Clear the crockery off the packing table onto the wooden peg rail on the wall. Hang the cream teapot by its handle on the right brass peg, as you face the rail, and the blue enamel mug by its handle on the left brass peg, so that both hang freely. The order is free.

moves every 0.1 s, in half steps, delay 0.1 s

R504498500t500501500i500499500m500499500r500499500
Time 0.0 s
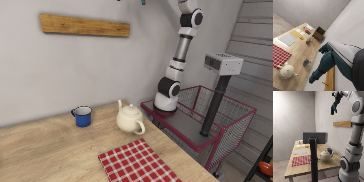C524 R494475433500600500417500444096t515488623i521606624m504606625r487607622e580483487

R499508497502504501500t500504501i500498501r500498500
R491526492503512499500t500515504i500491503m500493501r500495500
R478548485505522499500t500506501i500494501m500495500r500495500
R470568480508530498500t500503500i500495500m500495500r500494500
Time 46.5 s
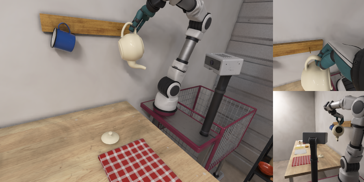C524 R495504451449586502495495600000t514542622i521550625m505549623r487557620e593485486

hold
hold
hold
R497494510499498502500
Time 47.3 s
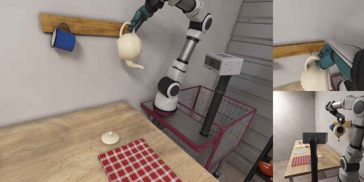C524 R492504456447585500493495600000t515543622i521550625m505549623r487557620e595486487

R485496530
R485498526499500502500
R486500524m503490493r501496499
R491506516501500503500
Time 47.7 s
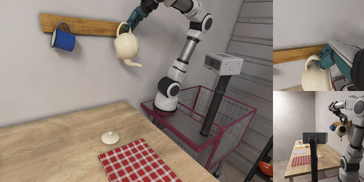C524 R488504462447585500492495600000t514542622i521550625m503548622r487557620e596486488

R497510505
R499512497501500503500
R500514496501500503500e497500505
R502510497501500503500
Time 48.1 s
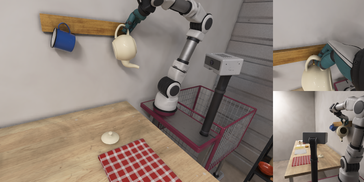C524 R485508464445584501492494599000t514542622i521550625m502548622r487557620e596486488

R502510497501500503500t506521491i498481491m503492495r500497499
R501502498501500503500t502507498i499493498m501497499r500499500
R503498499t500499500i500501500m499501500r500501500
Rt500497500i500503500m498503500r500503500
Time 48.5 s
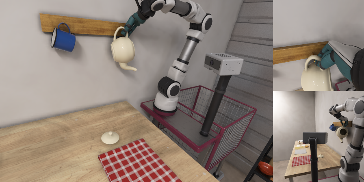C524 R484510463444582502492493599000t514540623i521552626m503549623r487558620e596486488

Rt500497499i500506500m499505499r500505500
Rt501486501i500517500m499514501r500513501
Rt501484501i500514500m500519502
Rt501491501r501505501
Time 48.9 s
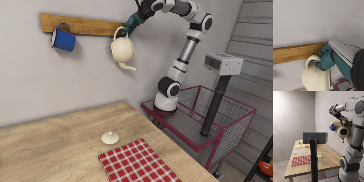C524 R485510463444583501492493599015t514531623i521562626m502558623r487568621e596486488

Rm500506502r501498500
Rm502500501
hold
hold
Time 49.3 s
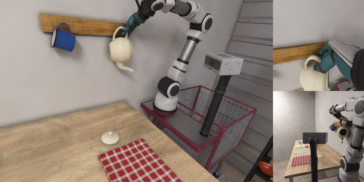C524 R485510463444583501492493599028t515525624i521568625m503568625r488568621e596486488

hold
hold
hold
R508490498
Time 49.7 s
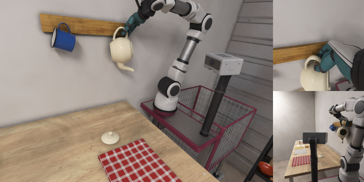C524 R485510463444583501492493599027t515525624i521568625m504568625r488568621e596486488

R514482496
R524470495
R531462495t500499500i500501500m500502500r500502500
R539460483
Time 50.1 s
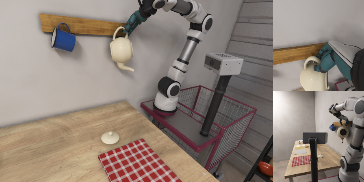C524 R487507463444583501492493599027t515525624i521568625m504568625r488568621e597486489

R543468465t500497500i500503500m500503500r500503500
R546478444
R544492428i500503500m500502500r500502500
R534510420
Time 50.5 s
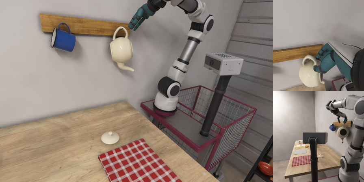C524 R495501455444583501492493599033t515523624i521570625m504571625r488571621e598487488

R524528417t500499501m500501500r500501500
R514548420502496497500
R502560425504492493500t500499500i500501500m500501500r500501500
R493568436508486486500t500499500
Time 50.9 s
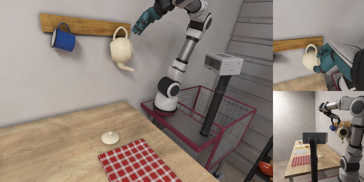C524 R500507438444583502491492599035t515522625i521572626m504572625r487572621e592484483

R487572446512480484500t500498500i500501500m500502500r500502500
R486572453514476480500m500501500r500501500
R484574456515476478500t500498500i500501500m500502500r500502500
R481576457516474477500i500501500m500501500r500501500
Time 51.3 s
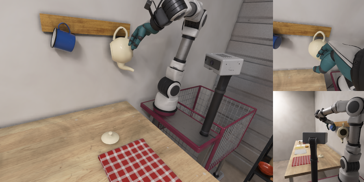C524 R498523425454589502477485596038t515520625i521573626m504574625r487574621e582482478

R481574457516474477500i500502500m500501500r500501500
R484574456515474478500t500499500m500501500r500501500
R482578455516474477500t500499500
R482574455516474477500m500501500r500501500
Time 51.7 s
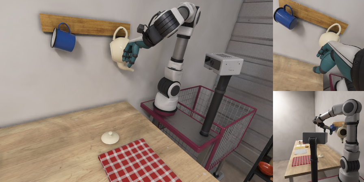C524 R494543415471595507453479586041t515519624i521575626m504575625r487576621e566481470

R480576454516472477500t500499500i500501500m500501500r500501500
R481576457515474478500
R482578455515474478500
R482578455515474478500
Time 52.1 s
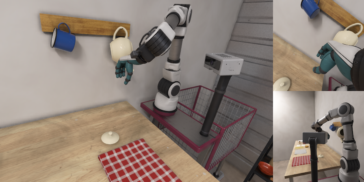C524 R489560405486598515434479572043t515518624i521576626m504576625r487576621e551483460

R482576455516474477500
R482576455516474477500
R482576455515474478500
R483578453515474478500
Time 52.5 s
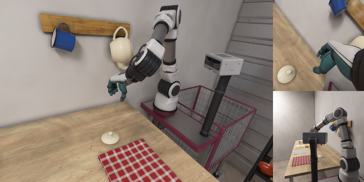C524 R486575397498597524420484558043t515518624i521576626m504576625r487577621e539487451

R483578453515474478500
R483578453516474477500
R484576456515474478500
R486562464510480483500
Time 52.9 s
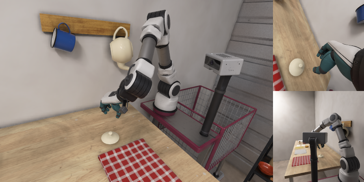C524 R482593387508593536408493539043t515518624i521576626m504576625r487577621e525496439

R491540476507486488500
R497520489504492493500
hold
hold
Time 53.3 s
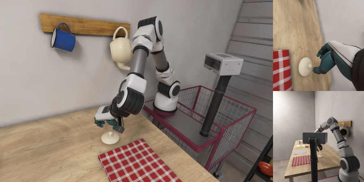C524 R480603381513589544404500528043t515518624i521576626m504576625r487577621e517503432

hold
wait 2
R500496500
hold
hold
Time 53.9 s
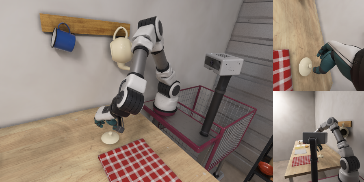C524 R480603381513589543404500528043t515518624i521576626m504576625r487577621e517503432

hold
R503510506i500499500m500499500r500499500
R507524511t500501500r500498500
R509536517t501506499i500497499
R510544519t500503500i500497500m500497500r500498500
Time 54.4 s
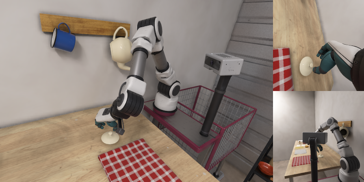C524 R480607383513589543404500528042t515518624i521575626m504575625r487575621e517503432

R510542519t500504500i500497500m500499500r500498500e484512495
R509536517t500500501m500497500r500498500
R505526515t500504500i500498500m500499500
R506516510t500499500i500499500m500499500
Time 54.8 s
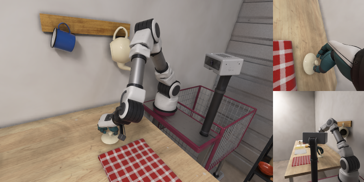C524 R482617387513589544404500528034t515523625i521572625m504573625r487573621e514506430

Ri500501500
R503500502i500501500
Rt500505500i500495500m500495500r500495500
Ri500495500
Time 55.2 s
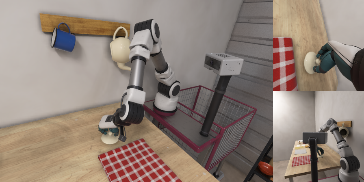C524 R482618388513589543404500528033t515523624i521571625m504571625r487571621e514506430

Rt500505500i500495500m500495500r500495500
Rt500505500i500495500m500495500r500495500
Rt500504500i500495500m500495500r500496500
Rt500504500i500495500m500495500r500495500
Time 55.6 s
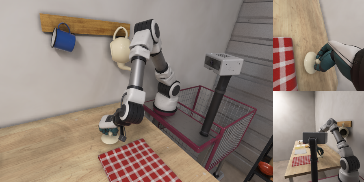C524 R482618388513589543404500528019t515530625i521564625m504564625r487565621e514506430

Rt500504500i500495500m500495500r500495500
Rt500502500i500494500m500495500r500495500
Rt500500499i500493500m500495500r500495500
Ri500498499m500495500r500495500
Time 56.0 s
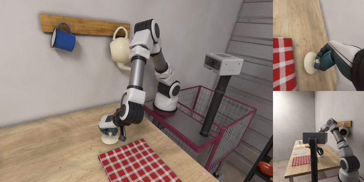C524 R482618388513589543404500528015t515530625i521562627m504559625r487559621e514506430

Rm500495500r500495500
Rt500501500m500494500r500495500
Rt500503499i500495499m500499499r500496500
Rt501509498i499492498m500499498
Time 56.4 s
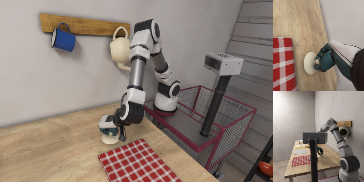C524 R482618388513589543404500528014t515529624i521561626m504554626r487552622e514506430

Rt501515496i499490497m500498498
Rt501516496i499490497
R502496501i500490497m501496499r500499500
R503488502i500489497m501496498
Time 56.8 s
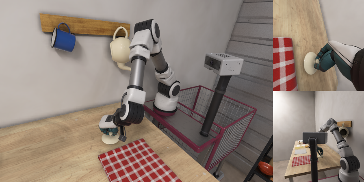C524 R482618388513589543404500528012t515531624i521560626m504555625r487551622e514506430

R506480506t501512497i500490497
R509474508t501509497i499491497m500497498
R508476507
R505482503t501510497
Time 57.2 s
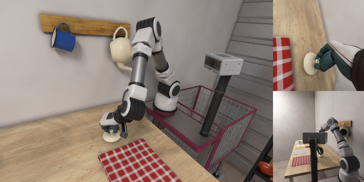C524 R483614389513589543404500528011t515530624i521559626m504554625r487551622e516504432

Rt501513497i499491497
R502496501t502514496i499490497
Rt502515496m500497499
R505498503t502514496
